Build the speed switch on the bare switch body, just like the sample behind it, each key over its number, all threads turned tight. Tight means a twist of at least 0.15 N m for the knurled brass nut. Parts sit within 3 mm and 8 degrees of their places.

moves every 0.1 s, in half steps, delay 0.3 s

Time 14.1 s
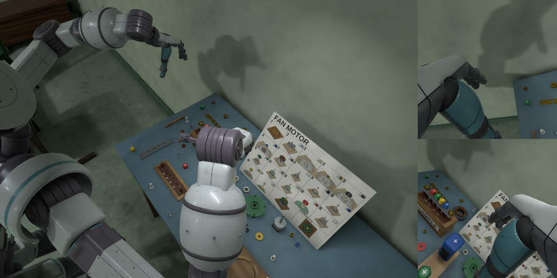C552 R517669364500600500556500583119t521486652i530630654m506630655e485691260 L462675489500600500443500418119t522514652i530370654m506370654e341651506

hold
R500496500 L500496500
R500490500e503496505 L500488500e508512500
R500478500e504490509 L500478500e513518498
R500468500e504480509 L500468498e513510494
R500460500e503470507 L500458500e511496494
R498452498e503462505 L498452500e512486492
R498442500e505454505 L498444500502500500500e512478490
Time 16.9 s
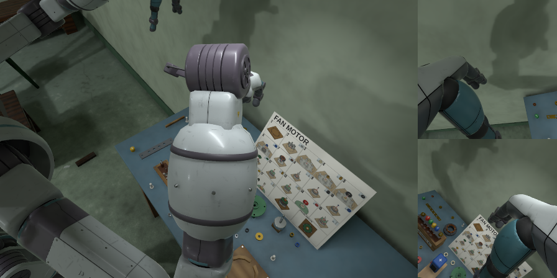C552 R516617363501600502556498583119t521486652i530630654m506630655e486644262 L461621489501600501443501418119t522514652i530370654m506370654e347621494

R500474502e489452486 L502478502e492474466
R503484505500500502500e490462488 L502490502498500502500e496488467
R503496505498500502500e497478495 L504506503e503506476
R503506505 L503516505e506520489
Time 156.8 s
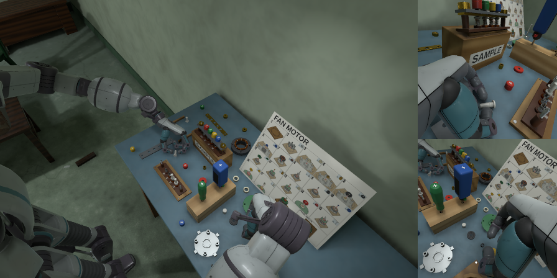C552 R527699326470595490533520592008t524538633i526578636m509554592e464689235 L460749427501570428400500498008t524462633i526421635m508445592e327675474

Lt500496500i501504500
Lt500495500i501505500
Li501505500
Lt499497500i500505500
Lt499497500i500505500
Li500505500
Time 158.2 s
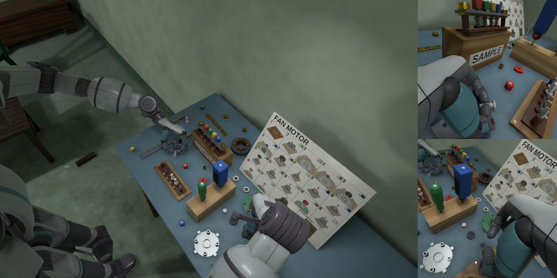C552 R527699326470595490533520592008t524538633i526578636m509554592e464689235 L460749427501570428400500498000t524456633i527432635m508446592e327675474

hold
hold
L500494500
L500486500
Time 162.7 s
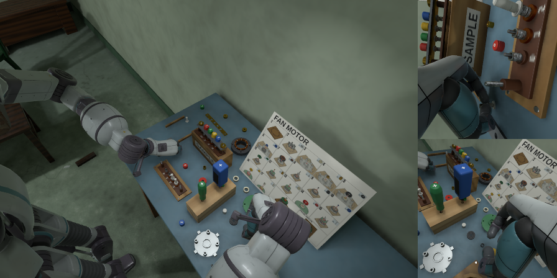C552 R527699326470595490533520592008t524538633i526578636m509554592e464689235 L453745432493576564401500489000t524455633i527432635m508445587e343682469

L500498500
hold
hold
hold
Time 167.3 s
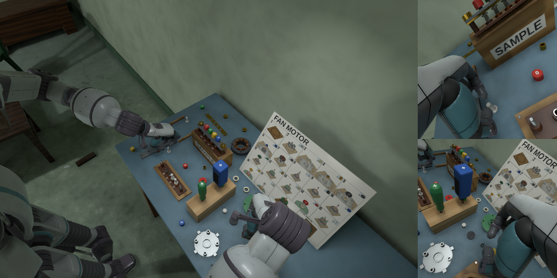C552 R527699326470595490533520592008t524538633i526578636m509554592e464689235 L451742431500600500419500442009t524462633i526421635m508445592e326680469

Lm500500497
Lt500501501i500500501m500500503
L500500500
Lm500500503
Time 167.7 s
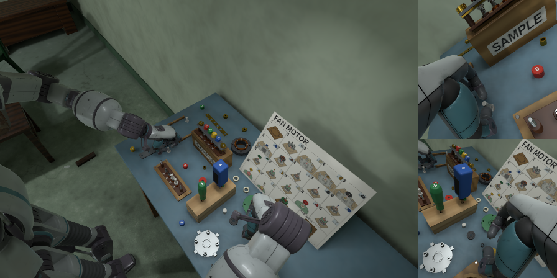C552 R527699326470595490533520592008t524538633i526578636m509554592e464689235 L452746431500600500419500442007t524461633i526422634m508445589e326682468

Lm500500502
Lt500497500i500503500
Lt500495500i500505500
Li500505500
Lt500496500i501505500
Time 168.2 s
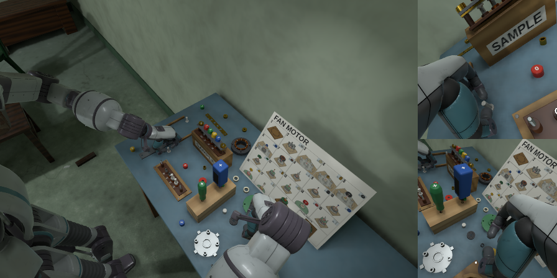C552 R527699326470595490533520592008t524538633i526578636m509554592e464689235 L452746431500600500419500441008t524462633i526422635m508446592e326682468

Lt500497500i501505500
Li501505500
Lt500501500i500502500
Lt500500499i500501499m500500499
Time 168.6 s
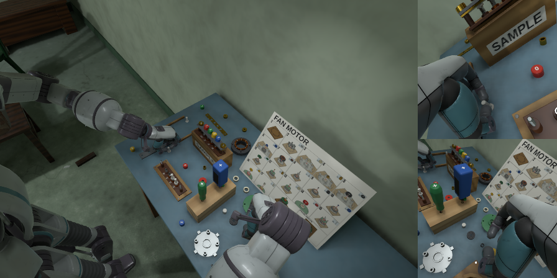C552 R527699326470595490533520592008t524538633i526578636m509554592e464689235 L452746431500600500419500441000t524457633i527428636m508446593e326682468

L500496500m500500497
L498490499t500497499i500502499m500500496
L500478497m500500496
L500466493m500500497
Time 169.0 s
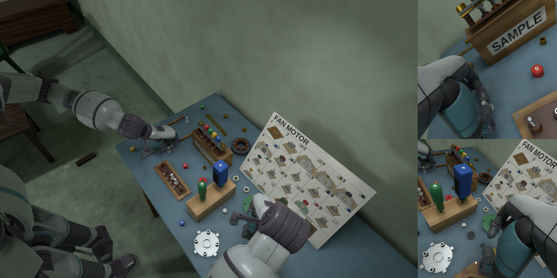C552 R527699326470595490533520592008t524538633i526578636m509554592e464689235 L452746431500600500419500441000t524457633i527430636m508446592e326682468

L502454484
L505446469501498498500e519500504
L507448449m500500499
L511458427502500497500
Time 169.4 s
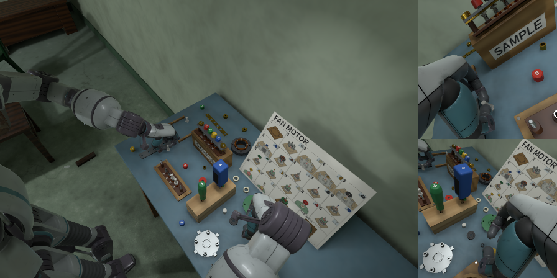C552 R527699326470595490533520592008t524538633i526578636m509554592e464689235 L452741430500600500419500441000t524456633i527430636m508446588e326681468

L512470410502500497500
L514482402502500497500e555550458
L513494403502500497500e554548455
L512510415504500498500e545546454
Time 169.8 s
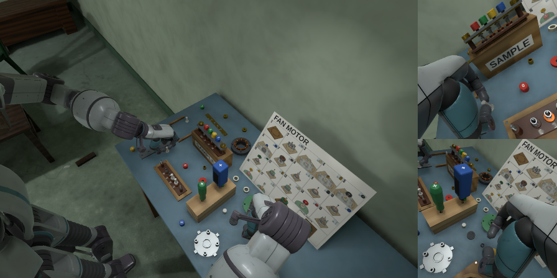C552 R527699326470595490533520592008t524538633i526578636m509554592e464689235 L453731419502600501419502441000t524456633i527430636m509446587e331684467

L509518435504500498500e532538459
L506522457e517526470
L501518478e506514485
L500510490
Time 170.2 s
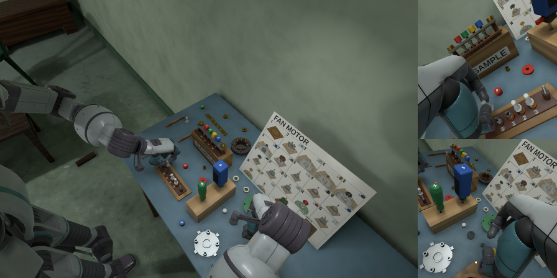C552 R527699326470595490532520592008t524538633i526578636m509554592e464689235 L456731401505600503420505441000t524456633i527430636m509446587e341693458

hold
hold
hold
hold
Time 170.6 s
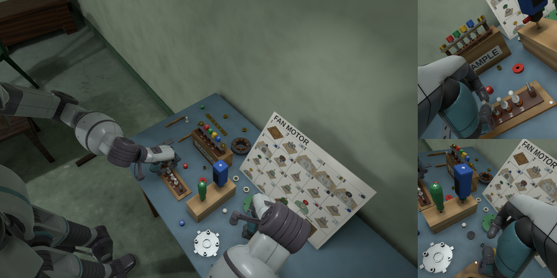C552 R527699326470595490532520592008t524538633i526578636m509554592e464689235 L456734397505600504420506441000t524456633i527430636m509446587e343697454

L500502503
L500504503
L500506503
L500508500
L500510500
L500510500
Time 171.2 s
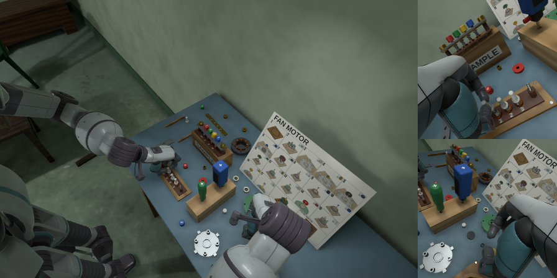C552 R527699326470595490533520592008t524538633i526578636m509554592e464689235 L456734397505600504419506441000t524456633i527430636m509446587e343697454

L500510500
L500508500
L500510500
L500508500
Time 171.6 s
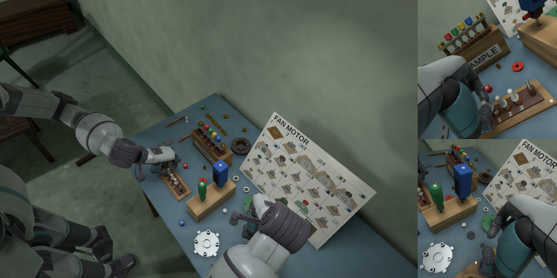C552 R527699326470595490533520592008t524538633i526578636m509554592e464689235 L456736397505600504420506441000t524456633i527430636m509446587e343697453

L500506500
hold
hold
Lt500499500i500501500
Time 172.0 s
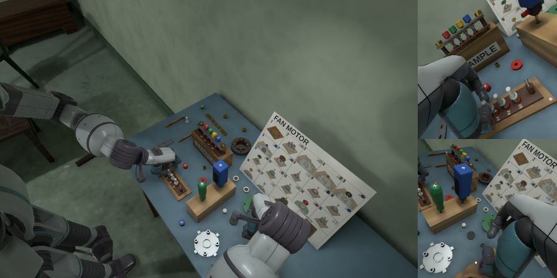C552 R527699326470595490533520592008t524538633i526578636m509554592e464689235 L456738397505600503419506441000t524456633i527430636m509446587e342698453

Lt500500501i500501500
Lt500501500i500499500
hold
Lt500501500i500498500
Lt500502500i500498500
Lt500506500i499494500
Li499493500m500500503
Lt500503500m500500504
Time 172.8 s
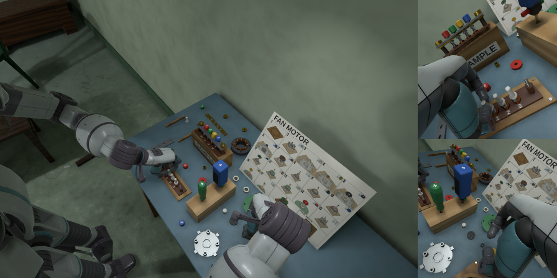C552 R527699326470595490533520592008t524538633i526578636m509554592e464689235 L456738397505600504419506441000t524457633i527429636m509446587e342698453

Li500498500m500500505
hold
Lt501500500m500500502
L500496500
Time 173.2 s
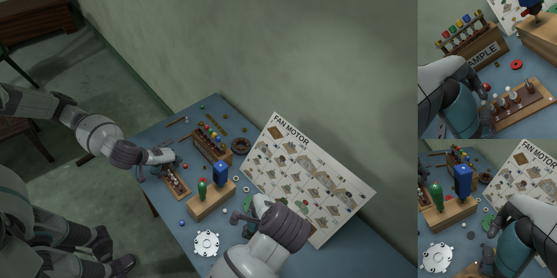C552 R527699326470595490533520592008t524538633i526578636m509554592e464689235 L456738397505600504420506441008t523462633i526422636m509446590e342698453

L500488500m500500501
L501476506
L502464511e507486515
L505460531e504476525
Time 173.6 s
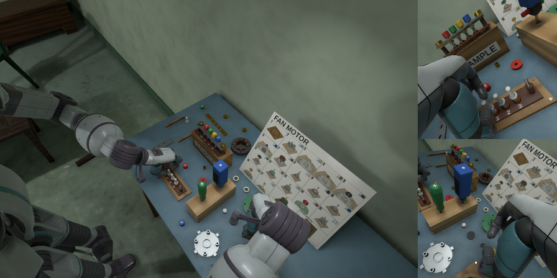C552 R527699326470595490533520592008t524538633i526578636m509554592e464689235 L456738397505600504420506441008t524462633i526422636m509446592e342698453

L510464554e494468535
L512476580499500502500e483460544
L516478602498500503500e476450551
L517482613e472446553
